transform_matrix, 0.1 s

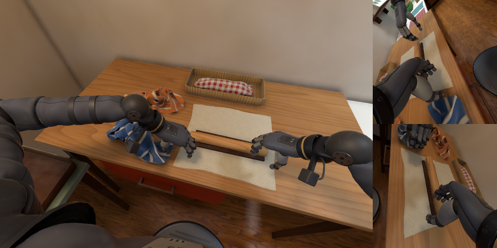R 414 -164 924, 1 0 -100, 58 82 0, 50, tips 15 14 124, 21 79 125, 4 79 125, -13 80 122, -27 81 109. L 371 119 907, 0 0 -100, -15 99 0, 58, tips 15 -14 125, 21 -89 126, 4 -85 125, -12 -85 122, -28 -86 109. Base. Head 15 52. Camera 123 19 1408, 60 16 -79, 26 -97 0
right matrix: -0.818 0.576 0.006 0.414 0.576 0.818 -0.003 -0.164 -0.006 0.001 -1.000 0.924; gripper: 0.050; thumb: 0.015 0.014 0.124; index: 0.021 0.079 0.125; middle: 0.004 0.079 0.125; ring: -0.013 0.080 0.122; little: -0.027 0.081 0.109
left matrix: -0.989 -0.145 0.002 0.371 -0.145 0.989 0.003 0.119 -0.002 0.003 -1.000 0.907; gripper: 0.058; thumb: 0.015 -0.014 0.125; index: 0.021 -0.089 0.126; middle: 0.004 -0.085 0.125; ring: -0.012 -0.085 0.122; little: -0.028 -0.086 0.109
base: 0.000 0.000 0.000
head: 0.261 0.907

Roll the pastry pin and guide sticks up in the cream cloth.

right matrix: -0.882 0.472 0.006 0.405 0.472 0.882 -0.002 -0.177 -0.006 0.001 -1.000 0.919; gripper: 0.049; thumb: 0.015 0.015 0.124; little: -0.028 0.081 0.109
left matrix: -0.990 -0.139 0.002 0.371 -0.139 0.990 0.003 0.117 -0.002 0.003 -1.000 0.904; thumb: 0.015 -0.011 0.125; index: 0.021 -0.089 0.125; middle: 0.004 -0.083 0.125; ring: -0.012 -0.083 0.122; little: -0.028 -0.085 0.109
